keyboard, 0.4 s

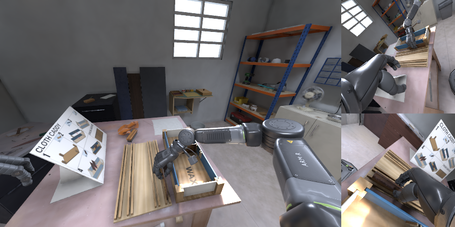R -29 490 348, -5 100 -1, -97 -5 -25, 6, tips 15 36 124, 23 57 125, 6 56 126, -10 40 66, -21 38 59. L -361 269 146, 14 98 16, -62 21 -76, 54, tips 15 -12 124, 24 -81 125, 6 -81 125, -10 -40 66, -21 -39 60. Base. Head -23 24. Camera 543, 1 44 90, 100 -1 0

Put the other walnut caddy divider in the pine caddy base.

R> x6 thumb 0 4 -1 index 0 -2 -1 middle 0 -3 -1
